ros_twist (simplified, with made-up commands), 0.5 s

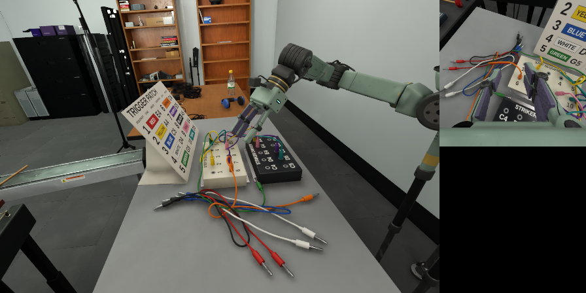R 789 150 185, 52 43 -74, 64 -77 1, 45. Base. Camera 723 686 447, 22 -84 -49, -97 -22 -6

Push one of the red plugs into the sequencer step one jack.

twist: {linear: {x: 0.000, y: 0.000, z: 0.000}, angular: {x: 0.00, y: 0.00, z: 0.00}}
gripper: {position: 0.045}
cmd_vel: {linear: {x: 0.035, y: 0.119}, angular: {z: 0.000}}
